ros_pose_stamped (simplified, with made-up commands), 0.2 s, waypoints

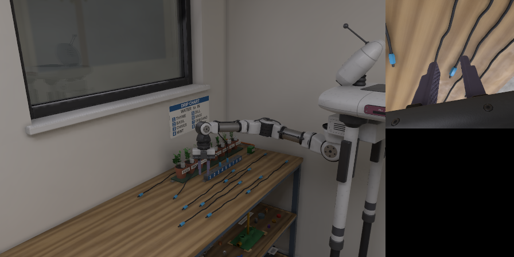R 697 414 988, -10 10 -99, -65 -76 0, 30. Base. Camera -434 1386 1660, 75 -60 -28, -63 -77 -3
pose: {position: {x: 0.6967, y: 0.4143, z: 0.9880}, orientation: {x: -0.935, y: 0.348, z: 0.066, w: 0.027}}
gripper: {position: 0.0297}
base: {forward: 0.0000, left: 0.0000, turn_left: 0.000}

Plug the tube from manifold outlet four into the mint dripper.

pose: {position: {x: 0.7131, y: 0.4618, z: 0.9795}, orientation: {x: -0.889, y: 0.427, z: 0.146, w: 0.078}}
base: {forward: 0.0000, left: -0.0001, turn_left: -0.001}
